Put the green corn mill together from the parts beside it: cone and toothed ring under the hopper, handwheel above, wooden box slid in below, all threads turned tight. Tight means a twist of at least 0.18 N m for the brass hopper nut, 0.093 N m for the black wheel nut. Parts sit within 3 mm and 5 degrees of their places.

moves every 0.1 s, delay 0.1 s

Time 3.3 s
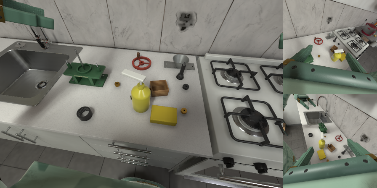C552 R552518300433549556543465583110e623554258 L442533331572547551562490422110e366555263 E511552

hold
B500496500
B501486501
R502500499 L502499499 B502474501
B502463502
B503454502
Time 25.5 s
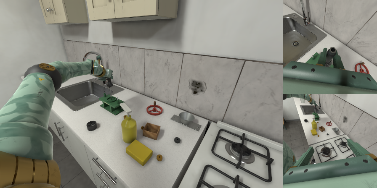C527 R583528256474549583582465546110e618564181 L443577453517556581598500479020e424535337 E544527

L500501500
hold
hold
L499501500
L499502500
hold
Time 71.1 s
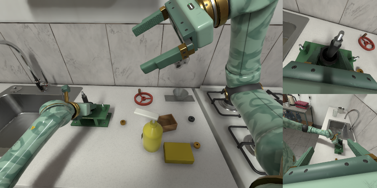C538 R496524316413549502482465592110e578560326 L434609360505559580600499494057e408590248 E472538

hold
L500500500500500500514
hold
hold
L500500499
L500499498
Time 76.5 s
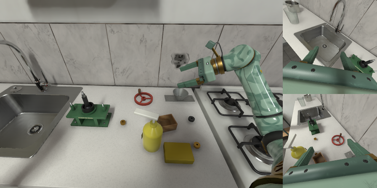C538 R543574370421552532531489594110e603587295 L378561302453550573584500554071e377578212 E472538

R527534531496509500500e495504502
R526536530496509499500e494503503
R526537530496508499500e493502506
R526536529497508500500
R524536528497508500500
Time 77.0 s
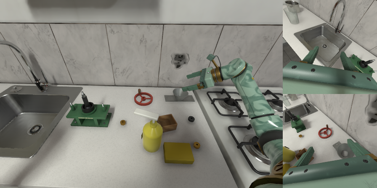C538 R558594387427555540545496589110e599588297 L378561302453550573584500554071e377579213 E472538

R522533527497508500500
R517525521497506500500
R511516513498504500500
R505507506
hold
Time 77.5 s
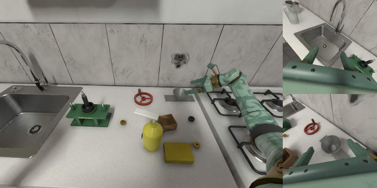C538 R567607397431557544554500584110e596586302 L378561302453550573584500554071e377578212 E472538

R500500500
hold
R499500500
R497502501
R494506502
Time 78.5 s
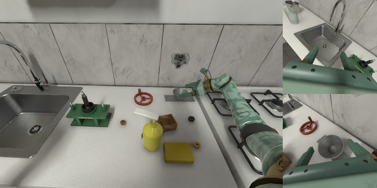C538 R560617401431557545554500584110e590589305 L378561302453550573584500554071e377578212 E472538

R490514506
R493510504
R496506502
hold
R500500500
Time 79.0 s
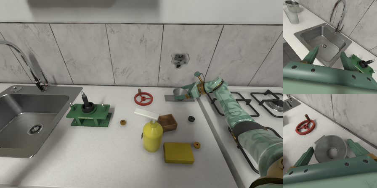C538 R556622403431557545554500584110e587590307 L378561302453550573584500554071e377578212 E472538

hold
hold
R500499499500500500476
Re497501501
hold
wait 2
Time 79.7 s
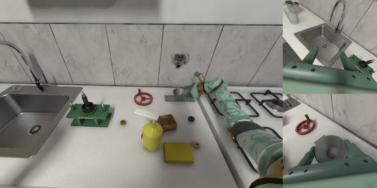C538 R556622403431557545554500584094e586590307 L378561302453550573584500554071e377579212 E472538

R500500500500500500490
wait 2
R500490499
R501480499
R501475500
R501476499
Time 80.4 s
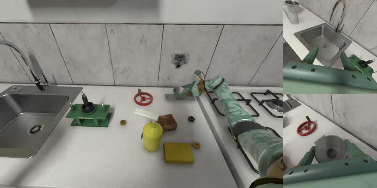C538 R556618403431557545554500584094e587589306 L378561302453550573584501554071e377579212 E472538

R500485499
hold
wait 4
R500498499
hold
hold
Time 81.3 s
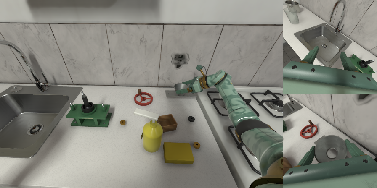C538 R556612403431557545554500584094e589588307 L378561302453550573584500554071e377579212 E472538

hold
R501490500
R501479500
R500465499e505491504
R499454499e506487506
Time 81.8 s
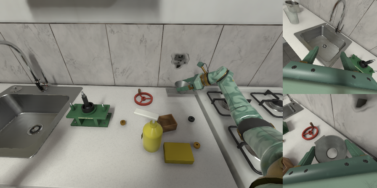C538 R556603403431557545554500584094e590585308 L378561302453550573584501554071e377579212 E472538

R500447499e508481508
R500445499e507478510
R500445499e506476511
R500446499e505474511
R500446499e503473512
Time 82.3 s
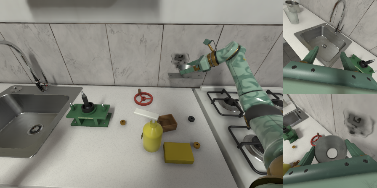C538 R556577403431557545554500584094e594576312 L378561302453550573584501554071e377579212 E472538

R500450499e501473511
R501462500e499479509
R501475500
R500488500
hold
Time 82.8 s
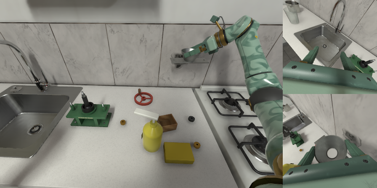C538 R557556403431557545554500584094e594563317 L378561302453550573584500554071e377578212 E472538

R500499499
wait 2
B501505500
B502513500
B504521500
B506530500
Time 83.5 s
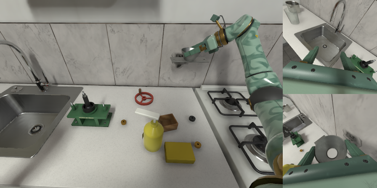C538 R556556403431557545554500584094e592563316 L378561302453550573584501554071e375578212 E472538

B507538500
B508546500
B509552500
B510557500
B511561500
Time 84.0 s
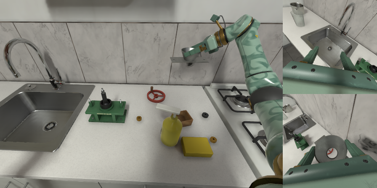C538 R556556403431557545554500584094e590563316 L378561302453550573584501554071e373578211 E472538

B512564500
B512566500
B512568500
B512567500
B512565500
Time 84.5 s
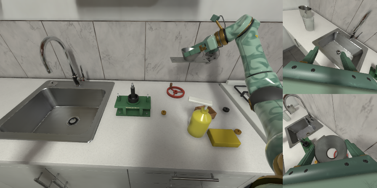C538 R556556403431557545554500584094e594563317 L378561302453550573584501554071e377578212 E472538

B511561500
B510558500
B510553500
B509547500
B507539500
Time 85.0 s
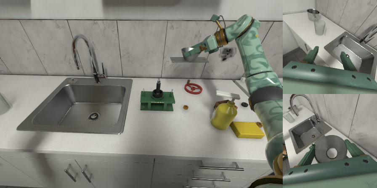C538 R556556403431557545554500584094e594563317 L378561302453550573584500554071e377578213 E472538

B505531500
B504524500
B503516500
hold
hold
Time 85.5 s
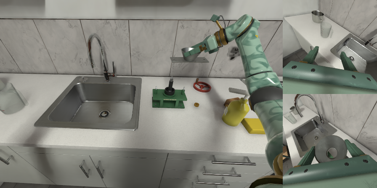C538 R557556403431557545554500584094e595563317 L378561302454550573584500554071e378578213 E472538

hold
hold
hold
hold
hold
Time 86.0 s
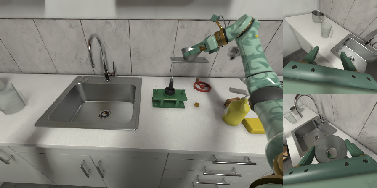C538 R557556403431557545554500584094e594563317 L378561302453550573584500554071e377578212 E472538

hold
hold
hold
R493499495
R486499491500501501500
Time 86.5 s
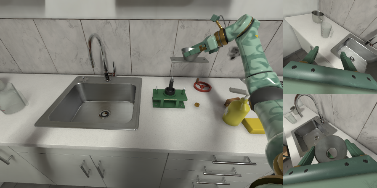C538 R556556403431557545554500584094e594564317 L378561302453550573584500554071e377578212 E472538

R476502485500502501500
R469506482499502501500
R471516483499502501500e494527492
R477524486
R485524490500501501500
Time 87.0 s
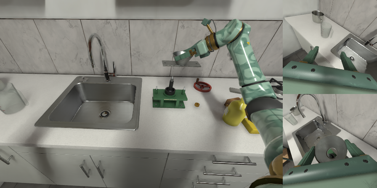C538 R542562395432557547558501582094e592576313 L378561302453550573584500554071e377578213 E472538

R492517495
R496509497
hold
hold
hold
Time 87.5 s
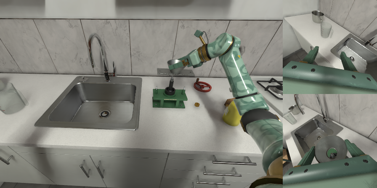C538 R539568393432556547558502581094e592580311 L378561302453550573584500554071e377578212 E472538

R498499499
R496500499500499499500
R494504498
R494509498501499499500
R496516499
R499520499
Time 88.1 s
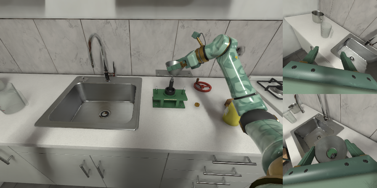C538 R537571393432557547557500582094e591581310 L378561302453550573584500554071e377578212 E472538

R500521499
R501521499e496513493
R501521499e495512493
R500519499e497510493
R500514499
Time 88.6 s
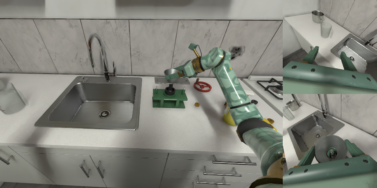C538 R536584393432557547557500582094e589589306 L378561302453550573584500554071e377578212 E472538

R500509499
hold
hold
hold
hold
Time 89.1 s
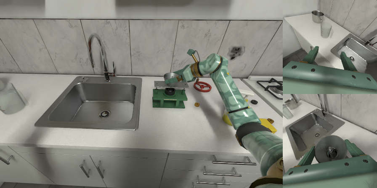C538 R536588393432557547557500582094e589590305 L378561302453550573584500554071e377578212 E472538

hold
R501501500
R501503500
R500505499
R500505499
R500504499
R500504499
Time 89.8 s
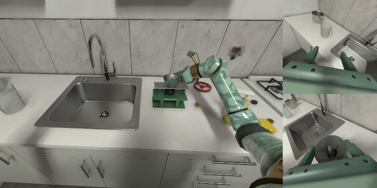C538 R536590393432557547557500582094e589591304 L378561302453550573584500554071e377578212 E472538

R500504499
R501504499
R501504499
R500504500
R500504500
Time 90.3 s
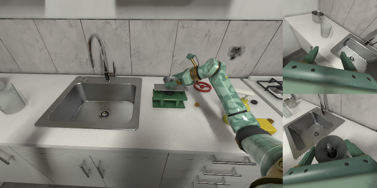C538 R536593393432557547557500582094e588592303 L378561302453550573584500554071e377578212 E472538

R500504499
R500505499
R500504499
R500502499
hold
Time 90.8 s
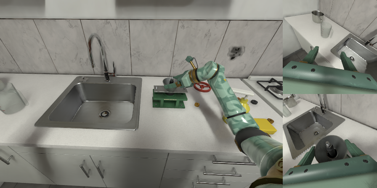C538 R536596393432557547557500582094e588593302 L378561302453550573584500554071e377578212 E472538

hold
R501500500500500499516
hold
hold
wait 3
R502498498
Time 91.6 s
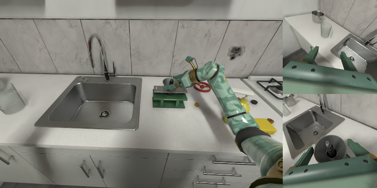C538 R536596393433557547557500582110e588593302 L378561302453550573584500554071e377578212 E472538

R505494495
R511489491
R519484487e513497492
R523481484
R523479483
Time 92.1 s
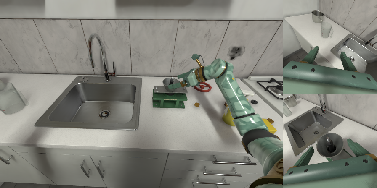C538 R543591388433557547557500582110e592592300 L378561302453550573584500554071e377579212 E472538

R519482486
R514488490
R508493494
hold
hold
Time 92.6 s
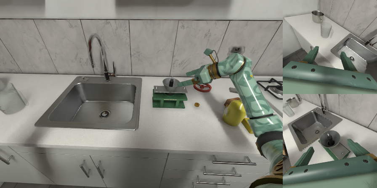C538 R550584383433557547557500582110e600589296 L378561302453550573584500554071e377578212 E472538

hold
hold
R503503500499500498460
R506507500497500496460
R511512501495500493460
R515516502493500489479
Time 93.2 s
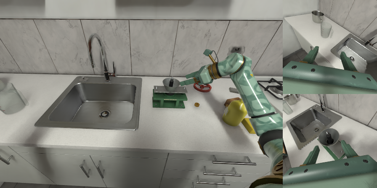C538 R553587383437563544557500582062e602586296 L378561302453550573584500554071e377578212 E472538

R517518501491499487500
R518517501491499486500e508478510
R518513501491499486500e506477511
R518510501490499486500e505475512
R519508500490500486500
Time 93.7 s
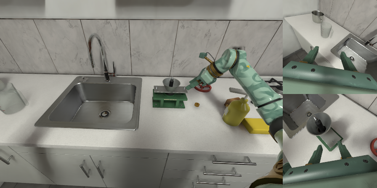C538 R563596384455584530555500583051e606574302 L378561302453550573584500554071e377578213 E472538

R519507500491500486500
R519508501491499485500
R518510501491499486500
R519517500491500486500
R519525500491499486500
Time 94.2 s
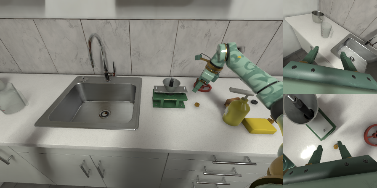C538 R574602384480597513555500584051e604564309 L378561302453550573584500554071e377578213 E472538

R518530501491499487500e488496512
R517532501492500488500e488496511
R513525500494500490500e490498508
R508516499496499494500e493500506
R504507500499499497500
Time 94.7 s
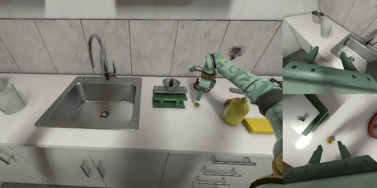C538 R581616385499600500553501585051e598563314 L378561302453550573584500554071e377578213 E472538

hold
hold
hold
R500502499
R500505499
R500509499
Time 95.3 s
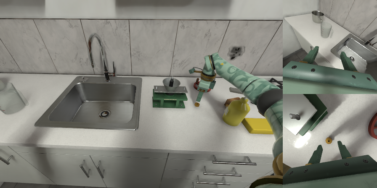C538 R582617385500600500553500585051e598563314 L378561302453550573584500554071e377578213 E472538

R499513498
R499516498
R500517498
R500517498
R500515498
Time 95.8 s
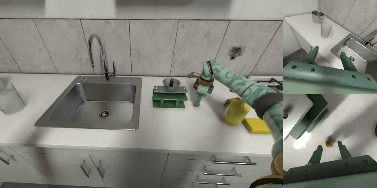C538 R582626384500600500553500585051e597567313 L378561302453550573584500554071e377578213 E472538

R500511499
R500507499
hold
R500500500
hold
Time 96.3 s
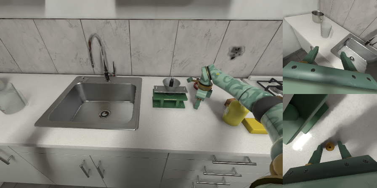C538 R581630384500600500553500585051e597568313 L378561302453550573584500554071e377578213 E472538

hold
R500499500500500500467
hold
hold
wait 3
R500490499
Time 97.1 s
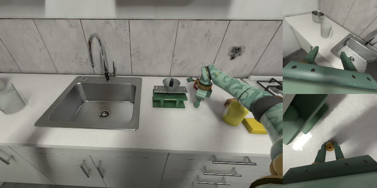C538 R581630384500600500553500585026e597568313 L378561302453550573584500554071e377578213 E472538

R500480499
R500477499
R501478499
R500486500
hold
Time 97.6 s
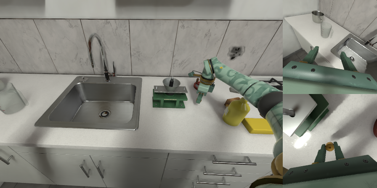C538 R581620384500600500553500585026e599564313 L378561302453550573584500554071e377578213 E472538

hold
hold
R499493499
R498484500
R496472501
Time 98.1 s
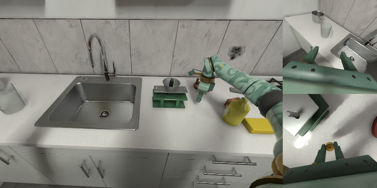C538 R581618384500600500553500585026e599563313 L378561302453550573584500554071e377578212 E472538

R493462501
R492455501
R492454502e497475507
R491454502e496473507
R490455502e494472508
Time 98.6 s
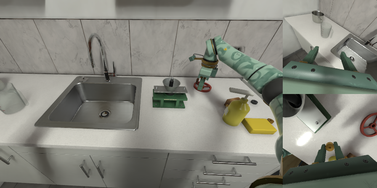C538 R577594385500600500553500585026e598551317 L378561302453550573584501554071e377578212 E472538

R483466504e489477510
R475478507e484483511
R469495509e479493514
R467510510e479500512
R474521507500501500500
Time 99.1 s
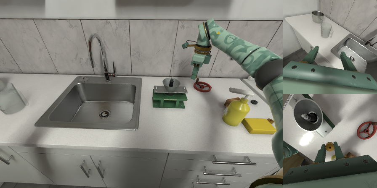C538 R563586389501600500553500585026e589544323 L378561302453550573584500554071e377578213 E472538

R484524505
R492520502
R498512500
R500505499
hold
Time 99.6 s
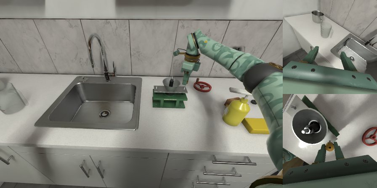C538 R558595390500600500554500584026e586548324 L378561302453550573584500554071e377578213 E472538

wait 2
R501500499
R501502499
R501504500
R501505500
R501505499
